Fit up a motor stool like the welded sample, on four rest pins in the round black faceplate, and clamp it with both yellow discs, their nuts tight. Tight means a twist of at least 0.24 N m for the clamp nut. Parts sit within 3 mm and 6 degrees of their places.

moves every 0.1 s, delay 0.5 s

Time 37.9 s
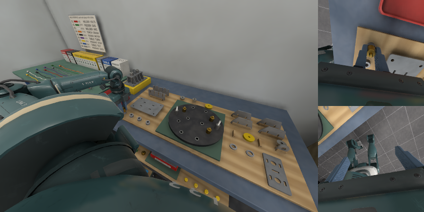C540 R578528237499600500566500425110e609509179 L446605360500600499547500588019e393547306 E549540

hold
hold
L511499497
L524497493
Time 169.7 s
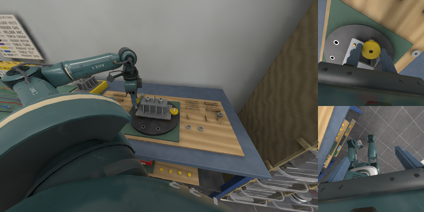C540 R578528237499600500566500425110e609509179 L465587356500600500490500599043e401540319 E549540

L499501501
L499502502501500501500
hold
L501501500
L500503500
L500504500
hold
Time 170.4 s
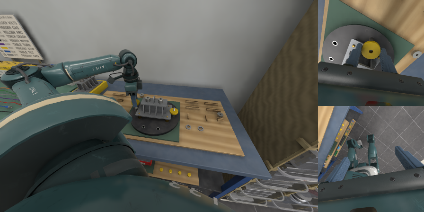C540 R578528237499600500566500425110e609509179 L465588356500600500490500599043e401540319 E549540

hold
hold
L500505500
L500511500
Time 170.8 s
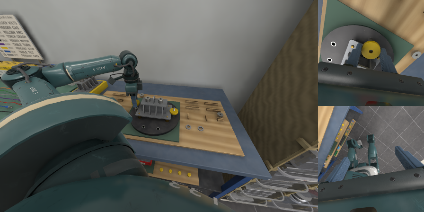C540 R578528237499600500566500425110e609509179 L465589357499600501490499599043e401540319 E549540

L499513500
L499511500
L500509500
L500506500
L500503500
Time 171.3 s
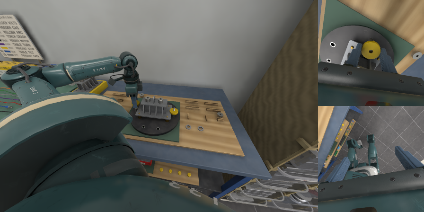C540 R578528237499600500566500425110e609509179 L465591357499600501490499599043e401540319 E549540

L500501500
hold
hold
L500501500500500500514
